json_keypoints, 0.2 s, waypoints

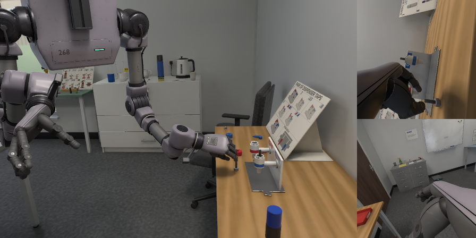R 455 -211 290, 68 29 -67, 38 -93 -2, 96, tips 15 -12 123, 26 105 124, 5 106 125, -16 106 122, -40 102 103. L 400 407 62, 2 75 -66, -91 -26 -33, 10, tips 15 -28 125, 22 -64 126, 5 -43 74, -11 -40 66, -27 -38 60. Base. Camera 1054 -288 525, -78 55 -30, 58 81 -5
{"right": {"points": [373.4, -246.6, 369.6, 433.7, -157.5, 290.9, 477.2, -265.0, 288.1], "thumb": [15.0, -12.0, 123.1], "index": [25.9, 105.4, 124.4], "middle": [5.0, 106.3, 125.3], "ring": [-16.1, 106.2, 121.7], "little": [-39.7, 102.0, 103.2]}, "left": {"points": [397.4, 317.6, 141.8, 386.6, 403.2, 57.1, 413.9, 411.2, 67.1], "thumb": [14.6, -28.5, 124.6], "index": [22.0, -64.1, 125.9], "middle": [5.0, -43.3, 74.2], "ring": [-11.3, -40.4, 66.3], "little": [-27.1, -37.9, 59.5]}, "base": [0.0, 0.0, 0.000]}

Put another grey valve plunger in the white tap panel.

{"right": {"points": [373.4, -246.5, 369.6, 433.7, -157.5, 290.8, 477.2, -265.0, 288.1]}, "left": {"points": [397.7, 323.6, 136.3, 386.8, 409.3, 51.6, 414.2, 417.3, 61.6], "thumb": [14.7, -28.3, 124.7], "index": [21.4, -64.2, 125.9], "middle": [5.0, -43.4, 73.6], "ring": [-11.4, -40.4, 65.5], "little": [-27.2, -37.9, 58.7]}}
